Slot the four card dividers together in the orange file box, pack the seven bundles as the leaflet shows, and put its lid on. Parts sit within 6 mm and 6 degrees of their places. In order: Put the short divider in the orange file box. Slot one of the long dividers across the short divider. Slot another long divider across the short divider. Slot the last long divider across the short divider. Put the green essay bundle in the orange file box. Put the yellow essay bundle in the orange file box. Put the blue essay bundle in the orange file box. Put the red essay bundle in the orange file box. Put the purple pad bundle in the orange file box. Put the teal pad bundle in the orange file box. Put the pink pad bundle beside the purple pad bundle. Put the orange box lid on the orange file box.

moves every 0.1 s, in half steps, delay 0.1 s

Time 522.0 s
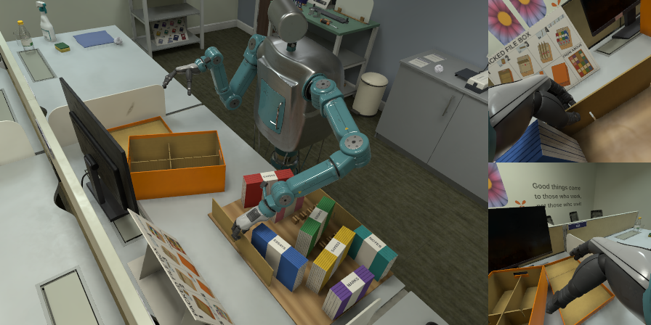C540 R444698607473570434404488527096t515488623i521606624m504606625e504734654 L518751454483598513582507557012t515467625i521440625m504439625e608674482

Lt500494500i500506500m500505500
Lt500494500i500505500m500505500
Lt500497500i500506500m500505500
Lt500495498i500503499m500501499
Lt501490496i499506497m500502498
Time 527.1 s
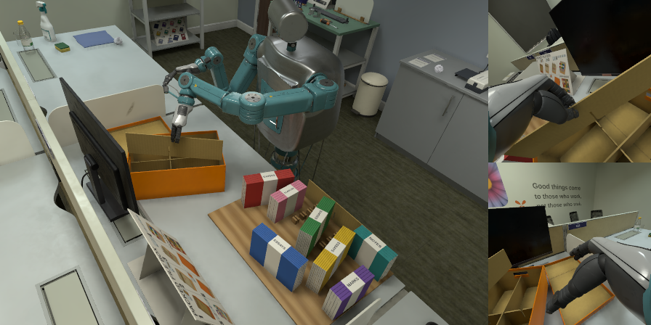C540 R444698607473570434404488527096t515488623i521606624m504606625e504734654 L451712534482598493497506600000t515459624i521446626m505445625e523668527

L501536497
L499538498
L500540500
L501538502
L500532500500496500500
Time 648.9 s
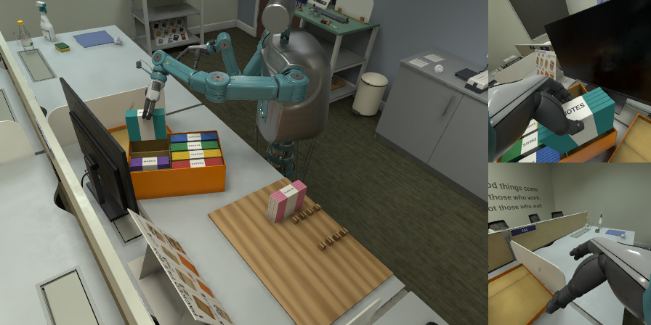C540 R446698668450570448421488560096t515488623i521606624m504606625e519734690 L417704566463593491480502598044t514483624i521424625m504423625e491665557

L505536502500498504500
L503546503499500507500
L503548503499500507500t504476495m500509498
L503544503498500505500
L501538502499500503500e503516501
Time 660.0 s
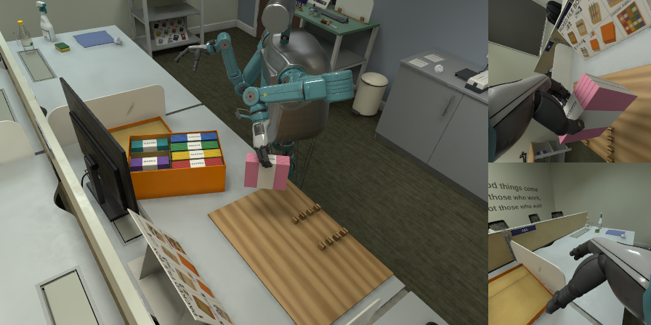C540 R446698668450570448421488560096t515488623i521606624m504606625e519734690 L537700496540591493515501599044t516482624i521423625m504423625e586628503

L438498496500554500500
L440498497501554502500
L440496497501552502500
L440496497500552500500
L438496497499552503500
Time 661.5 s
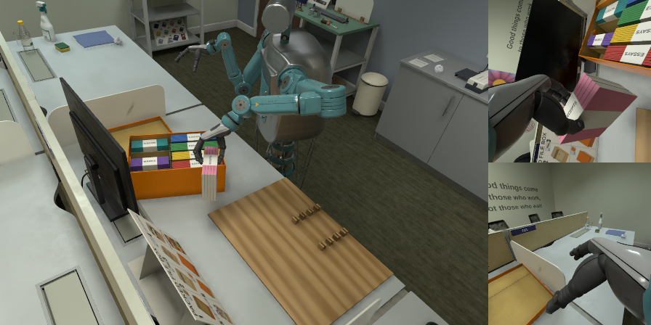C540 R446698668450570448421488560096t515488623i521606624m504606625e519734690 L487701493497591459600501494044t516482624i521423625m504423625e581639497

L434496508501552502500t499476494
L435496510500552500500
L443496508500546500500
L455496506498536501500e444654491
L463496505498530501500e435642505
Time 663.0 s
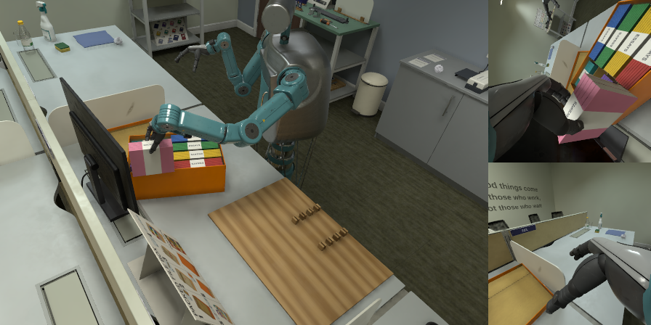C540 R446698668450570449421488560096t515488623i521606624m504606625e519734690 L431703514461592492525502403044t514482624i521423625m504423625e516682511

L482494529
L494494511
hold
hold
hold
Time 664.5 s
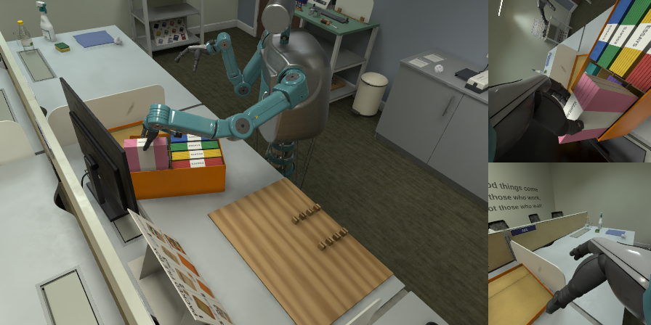C540 R446698668450570448421488560096t515488623i521606624m504606625e519734690 L426709521460592494519502402044t515482624i521423625m504423625e511683516

L506546498499500507500
L503540501
L501540502499500498500
L499544503500500496500
L497548503501500493500
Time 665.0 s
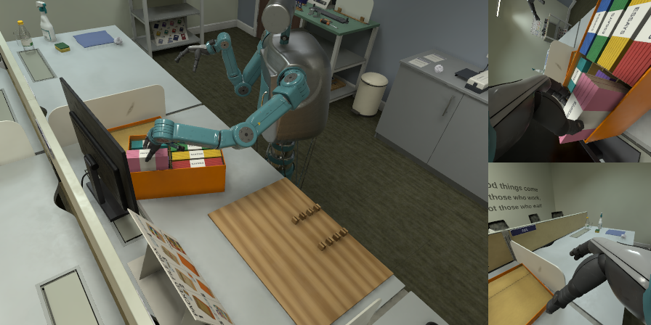C540 R446698668450570448421488560096t515488623i521606624m504606625e519734690 L426724521457590494519502402044t515482624i521423625m504423625e515692516

L499546503501500493500
L499532503t502476495
L500516500
L502504499
hold
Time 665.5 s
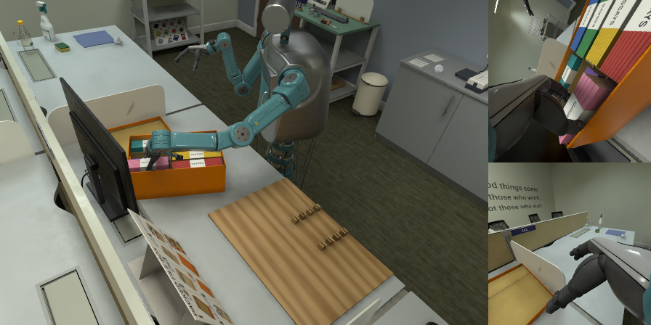C540 R446698668450570448421488560096t515488623i521606624m504606625e519734690 L425733521461592494519502402044t516482624i521423625m504423625e513693519

hold
L501500502t500488498i500508499m500504499
Lt500500499i500501500m500501500
Lt500501500i500499500m500499500
Lt500501500i500498500m500498500
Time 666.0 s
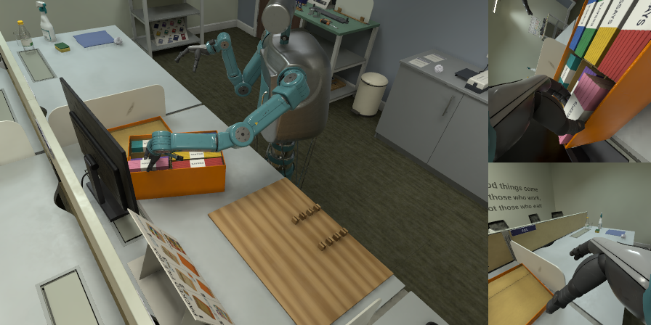C540 R446698668450570448421488560096t515488623i521606624m504606625e519734690 L425734521461592494520502402046t516483624i521423625m504422625e513693519

Lt500503500i500497500m500496500
Lt500505500i500496500m500496500
hold
Lt499502500
hold
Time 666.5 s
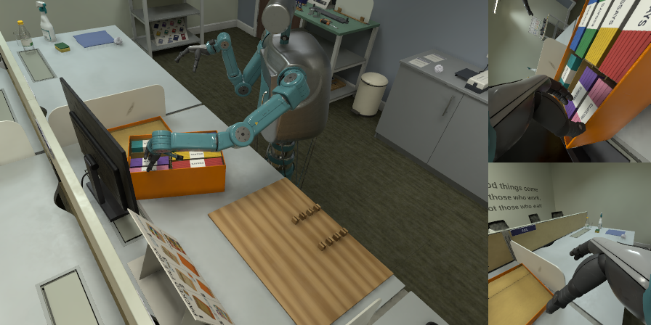C540 R446698668450570448421488560096t515488623i521606624m504606625e519734690 L426733522460592494520502402054t516488624i521419625m504418625e513693519

hold
L500484500
L502468499
L502460499
L501464497
L501478497
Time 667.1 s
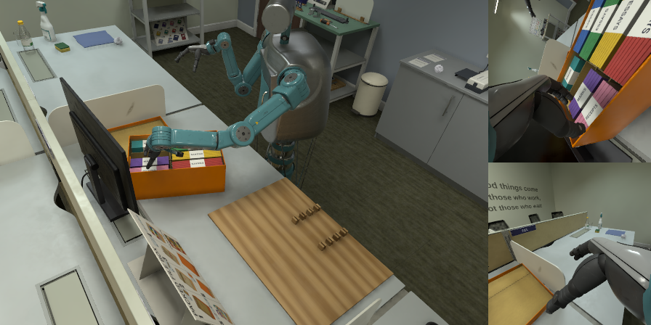C540 R446698668450570448421488560096t515488623i521606624m504606625e519734690 L426727521460592494519502402055t515488624i521418625m504418625e513691518

hold
hold
hold
B499500504
B498500514
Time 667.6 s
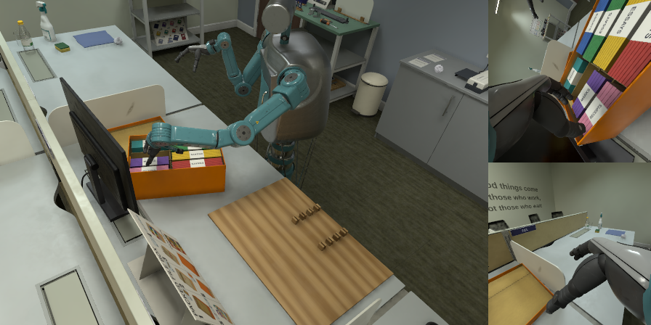C540 R446698668450570448421488560096t515488623i521606624m504606625e519734690 L426725521461592494520502402055t515488624i521418625m504418625e513690518

L500498500 B497500527
B496500541
B494500553
B492500562
B492500567
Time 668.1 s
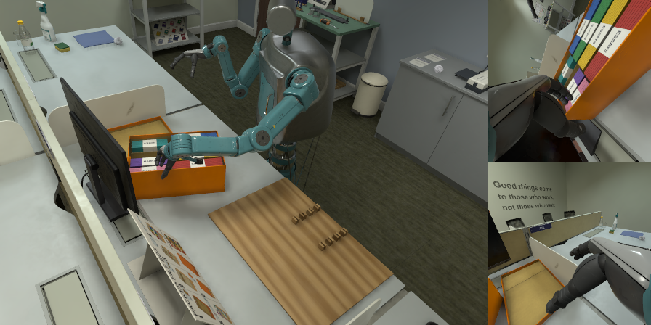C540 R444698649459570442413488547096t515488623i521606624m504606625e514734683 L446725501462592488534502406055t515488624i521418625m504418625e529690511

B492500570
B492500570
B492500567
B493500561
B494501552
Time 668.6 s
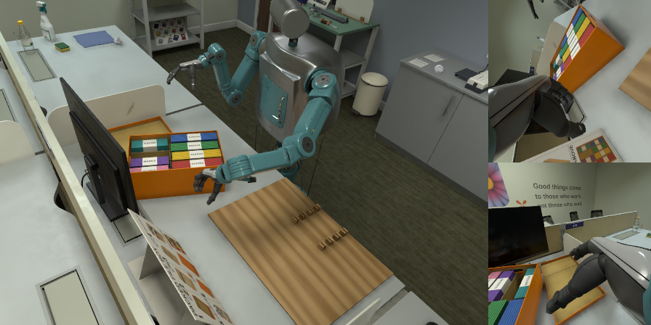C540 R449698611477570432403488520096t515488623i521606624m504606625e505734662 L492725470466592478559502419055t515488624i521418625m504418625e573690503

B495501541
B497500527
B499500513
hold
hold
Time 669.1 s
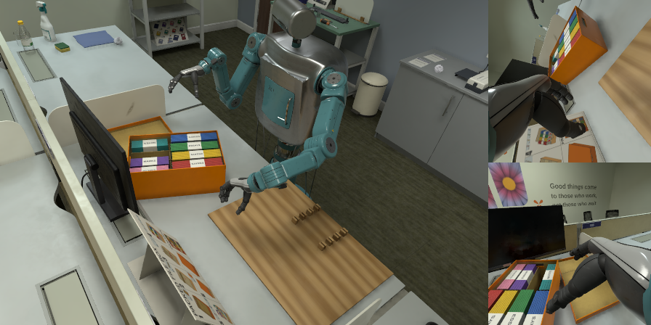C540 R452698599483570430401488512096t515488623i521606624m504606625e504734655 L509725463469592475566502425055t515488624i521418625m504418625e586690504

hold
hold
hold
R492512508503506497500t500501500i500499500m500499500e492498516
R483526516505514491500t500506501i500494501m500493500e481496534
R468546526509526485500t500511501i500489501m500488500e473494546
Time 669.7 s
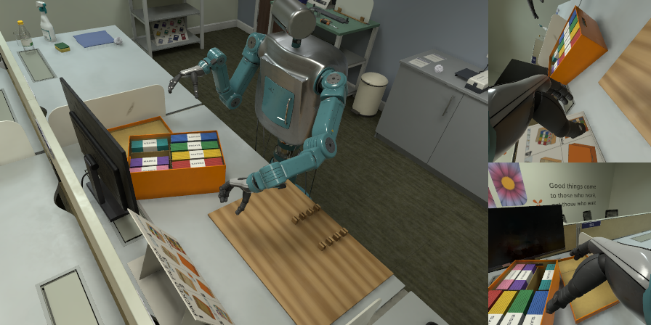C540 R451700601482571432402489515096t515489623i521605625m504606625e502734659 L508725463469592475566502425055t515488624i521418625m504418625e585690504

R454562536513534479500t500515501i500486501m500488500e482494535
R447574544514538477500t500513500i500488500m500488500e498498516
R447582546513540475500t500512500i500489500m500488500e506502504
R447588544511542474500t500513500i500489500m500488500e506504500
R447592544510542472500t500514500i500488500m500488500
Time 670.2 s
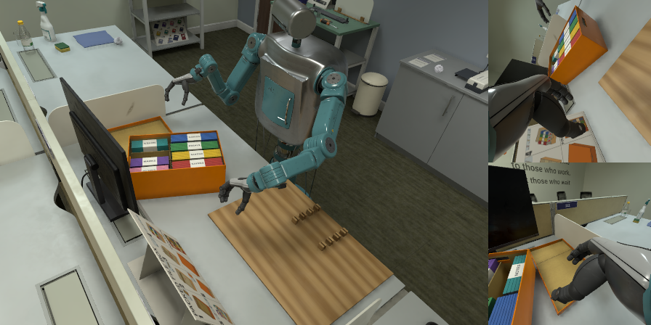C540 R438719612478582447411505545063t515508624i521586625m504587625e501734664 L508725463469592475566502425055t515488624i521418625m504418625e585690504

R447596544508542473500t500512500i500488500m500488500
R447598544505540474500t500510500i500488500m500488500
R450596542503538475500t500509500i500487500m500488500e491496499
R455590538502534478500t500509500i500489500m500488500e482492503
R466566527502524484500t500509500i500494500m500495500e481490506
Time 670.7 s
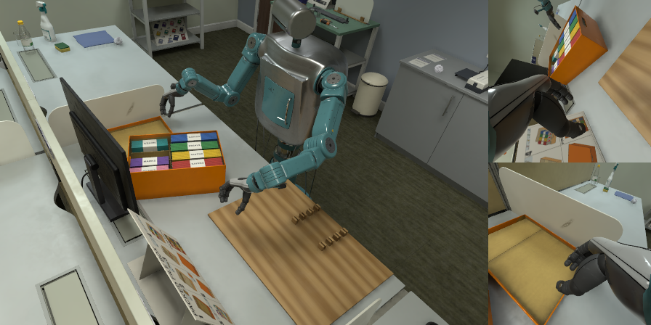C540 R425743622482589458434521572031t515523625i521569626m504570625e501733662 L508725463469592475566502425055t515488624i521418625m504418625e585690504

R479542517500516489500t500504500i500497500m500495500e486492503
R490520508t500499500i500498500m500499500
Rt500504498i500495498m500496499
R500500500t500502500i500499500m500499500
Ri500501500
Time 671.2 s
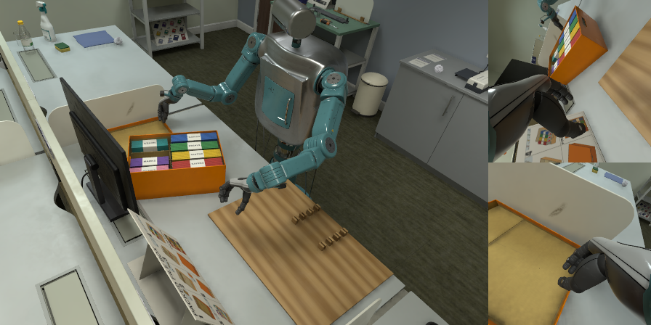C540 R420753627485591461447526580015t515531624i521560625m504562625e498732663 L508725463469592475566502425055t515488624i521418625m504418625e585690504

hold
hold
hold
R500512500
R499528498
R499544498
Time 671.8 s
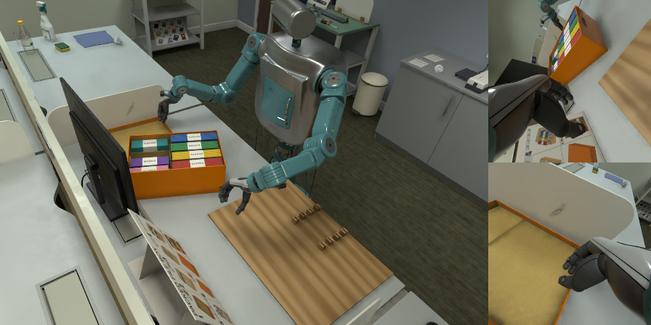C540 R420754627485591461446526580015t515532625i521562625m504562625e498732663 L508725463469592475566502425055t515488624i521418625m504418625e585690504

R499556498
R503556501501502497500
R505548502
R515530509500500500500
R527510519
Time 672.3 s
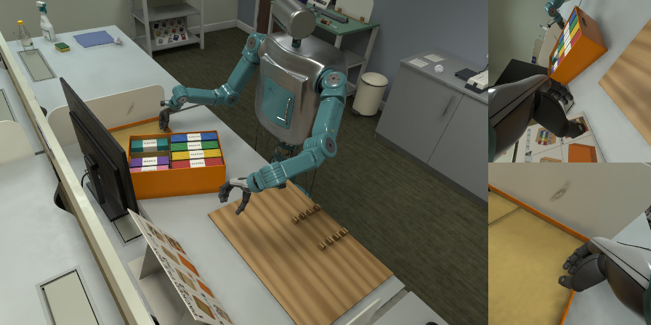C540 R421767627486591461447526581015t515532625i521562625m504562625e502734663 L508725463469592475566502425055t515488624i521418625m504418625e585690504

R537500528
R545500536e538514540
R552500543e544514549
R556498546
R549492540
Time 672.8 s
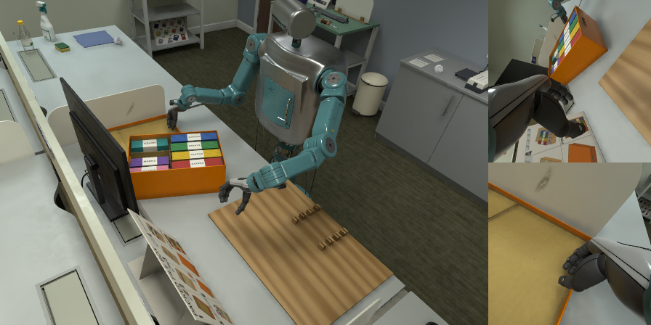C540 R431769635485591461447526581015t515532625i521562625m504562625e511738672 L508725463469592475566502425055t515488624i521418625m504418625e585690504

R534480529
R509466507
R487456479
R470462439
R462476403e434482439
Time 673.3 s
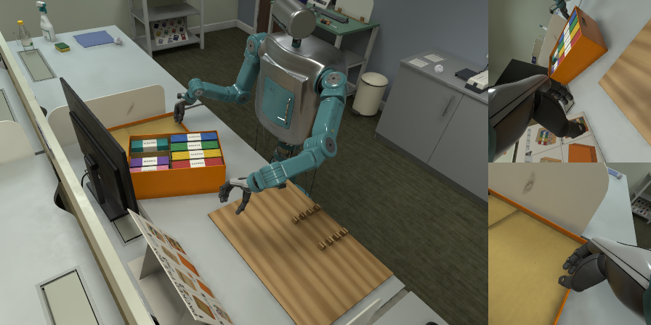C540 R437762639485591461447526581015t515532625i521562625m504562625e515738675 L508725463469592475566502425055t515488624i521418625m504418625e585690504

R459484385e426472435
R456484384e427464433
R458484383e428456430
R457484386e432448431
R462486399e451448427
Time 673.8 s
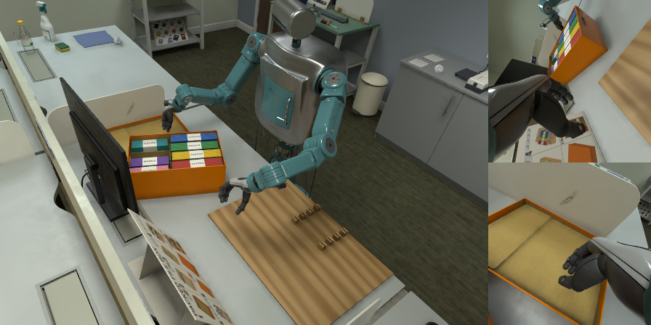C540 R425756607486591462447526581015t515532625i521562625m504562625e492727653 L508725463469592475566502425055t515488624i521418625m504418625e585690504

R467488414e469454431
R479492439
R487494464
R493498483
hold
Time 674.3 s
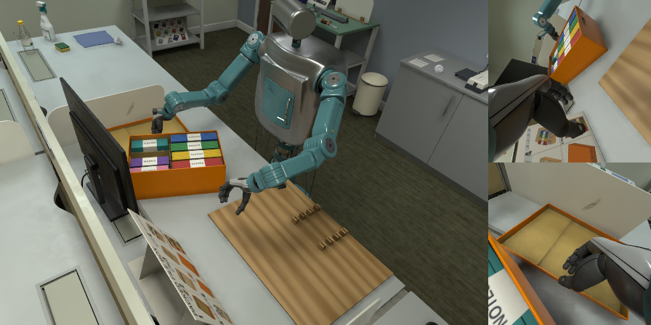C540 R419754591486591461447526581015t515532625i521562625m504562625e487719642 L508725463469592475566502425055t515488624i521418625m504418625e585690504

hold
hold
R500500500
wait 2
R499510498
R497522499500502500500
R496536500501504502500
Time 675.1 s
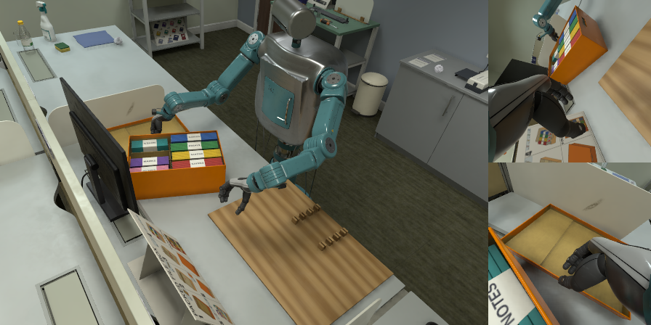C540 R418755590485591461447526581015t515532625i521562625m504562625e488719641 L508725463469592475566502425055t515488624i521418625m504418625e585690504

R496546500501506502500
R497542499
R498530501
R500524500
R500524500
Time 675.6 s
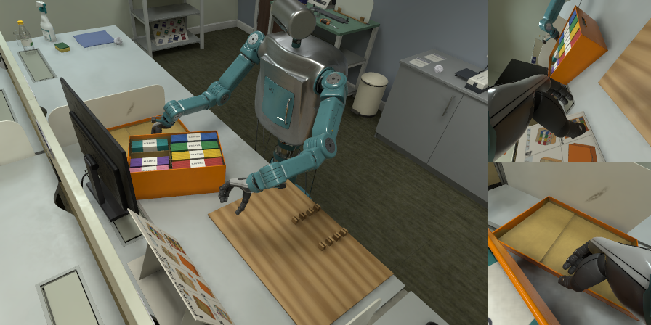C540 R417764590484591462449525582015t515532625i521562625m504562625e489720640 L508725463469592475566502425055t515488624i521418625m504418625e585690504

R500522500
R500516500t500503500i500497500m500497500
R500510500t500505500i500495500m500495500
R500506500t500505500i500495500m500494500
R500504500t500505500i500495500m500494500
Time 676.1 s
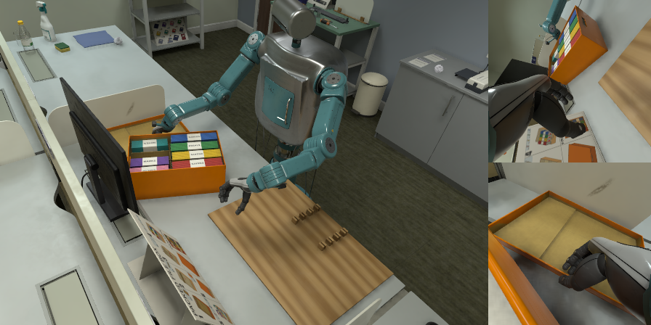C540 R417769590484591462449525582010t515534625i521560625m504559626e489720640 L508725463469592475566502425055t515488624i521418625m504418625e585690504

Rt500505500i500495500m500494500
R500502500t500500499i500494500m500495500
Rt500507497i500496498m500497498
Rt502522491i499488494m500493495
Rt504535483i498482490m501490494
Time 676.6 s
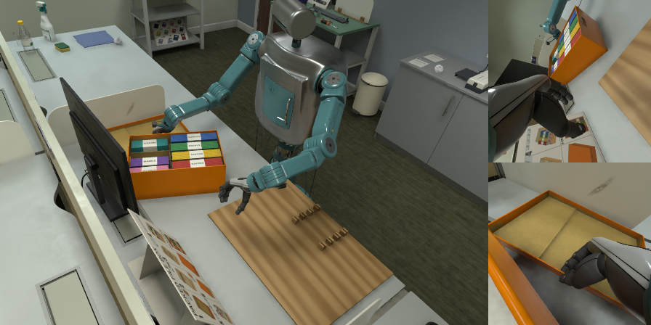C540 R417770590483591462449525582002t515536625i521552626m504553626e490720640 L508725463469592475566502425055t515488624i521418625m504418625e585690504

Rt505537480i498480489m501488493
hold
R500498500498500501500m500487493
R499488503493500499500t505535481
R498474505488500492500
R493450509477500486500e483498527
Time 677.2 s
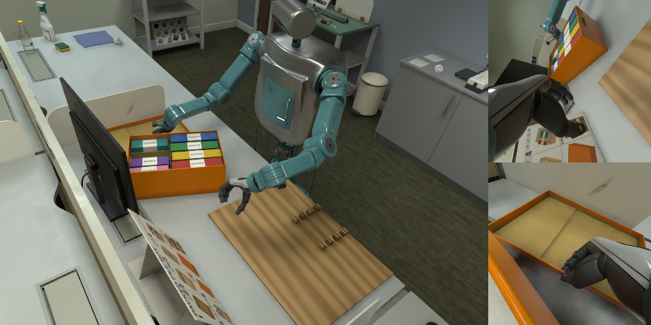C540 R417768590484590459449528582000t514539624i521551624m502554625e489721641 L508725463469592475566502425055t515488624i521418625m504418625e585690504

R492430512468500481500e470492543
R490420517463500479500e460484551
R490416517461500475500e463480541
R490414517461500475500
R488416518460500476500
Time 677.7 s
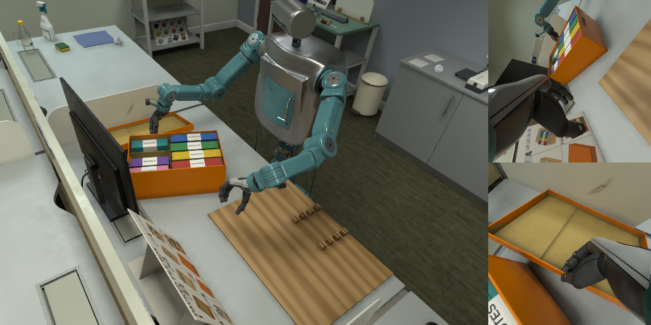C540 R416751592498578437456556571000t514539624i521550624m502554625e483718650 L508725463469592475566502425055t515488624i521418625m504418625e585690504

R486418523460502477500
R483420527462502477500
R484426528464500476500t507536480i498482490
R482428529465500478500
R481428532466502480500
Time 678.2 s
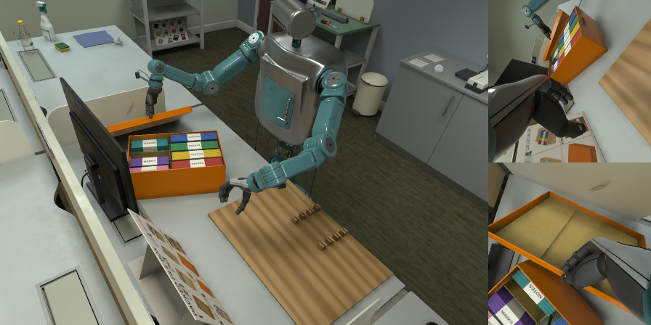C540 R413728597511551415472584546000t514539624i521550624m502554625e476712653 L508725463469592475566502425055t515488624i521418625m504418625e585690504

R482428529466502481500e474468521
R485426526467504483500e473468533
R486424523469506483500e474468537
R491418519472506484500t506534482i498479489m503487493e477470538
R493416516475506487500e479470539
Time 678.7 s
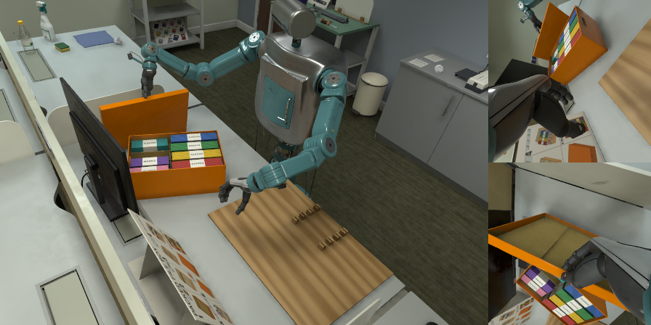C540 R408707604514520403489598519000t515541623i522553625m502553625e469704659 L508725463469592475566502425055t515488624i521418625m504418625e585690504

R498412510476508488500e484472539
R500410504476510488500t506532482i499477488m503486492e487472538
R502408504476510490500e489472537
R503408501476510490500e490472534
R503414501478510489500e491476519
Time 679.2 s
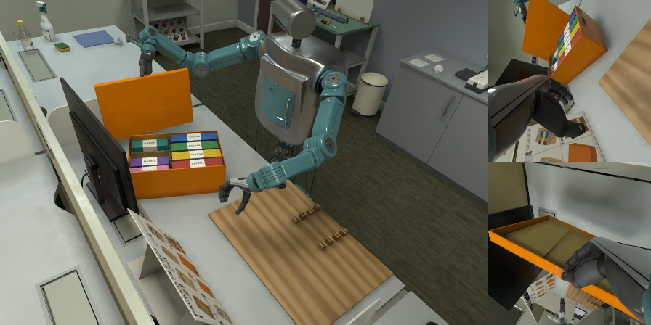C540 R407680606506495400501600495000t515541623i520553625m501553625e464694671 L508725463469592475566502425055t515488624i521418625m504418625e585690504

R503420501481510491500
R502442499484506493500
R502464499490504498500
R500482500
R500492500497500499500
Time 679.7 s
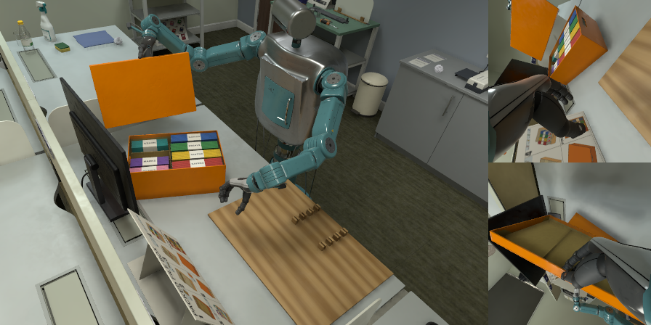C540 R408663607499482402506598482000t515541623i521553625m501553625e463691671 L508725463469592475566502425055t515488624i521418625m504418625e585690504

hold
hold
hold
Rt505532482i499476487m504486491
hold
